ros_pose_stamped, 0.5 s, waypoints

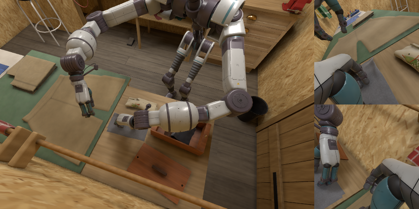R 876 -147 949, 14 15 -98, 66 73 21, 44, tips 21 26 153, 30 90 154, 6 91 154. L 805 33 821, -1 -1 -100, -35 94 -1, 50, tips 21 -23 153, 30 -93 155, 6 -93 154. Camera 974 356 1690, -40 -27 -88, -59 81 2
right_pose: {position: {x: 0.8764, y: -0.1472, z: 0.9491}, orientation: {x: 0.358, y: 0.928, z: 0.098, w: 0.039}}
right_gripper: {position: 0.0443}
right_thumb: {thumb_x: 0.0214, thumb_y: 0.0256, thumb_z: 0.1533}
right_index: {index_x: 0.0301, index_y: 0.0900, index_z: 0.1544}
right_middle: {middle_x: 0.0057, middle_y: 0.0906, middle_z: 0.1542}
left_pose: {position: {x: 0.8049, y: 0.0330, z: 0.8210}, orientation: {x: 0.178, y: -0.984, z: 0.004, w: 0.006}}
left_gripper: {position: 0.0502}
left_thumb: {thumb_x: 0.0214, thumb_y: -0.0226, thumb_z: 0.1531}
left_index: {index_x: 0.0299, index_y: -0.0932, index_z: 0.1548}
left_middle: {middle_x: 0.0059, middle_y: -0.0932, middle_z: 0.1543}

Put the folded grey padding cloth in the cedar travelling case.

right_pose: {position: {x: 0.8767, y: -0.1472, z: 0.9489}, orientation: {x: 0.358, y: 0.928, z: 0.097, w: 0.039}}
right_thumb: {thumb_x: 0.0213, thumb_y: 0.0257, thumb_z: 0.1533}
right_middle: {middle_x: 0.0057, middle_y: 0.0911, middle_z: 0.1544}
left_pose: {position: {x: 0.8047, y: 0.0334, z: 0.8189}, orientation: {x: 0.177, y: -0.984, z: 0.003, w: 0.007}}
left_gripper: {position: 0.0330}
left_thumb: {thumb_x: 0.0214, thumb_y: -0.0293, thumb_z: 0.1532}
left_index: {index_x: 0.0298, index_y: -0.0821, index_z: 0.1548}
left_middle: {middle_x: 0.0060, middle_y: -0.0836, middle_z: 0.1543}
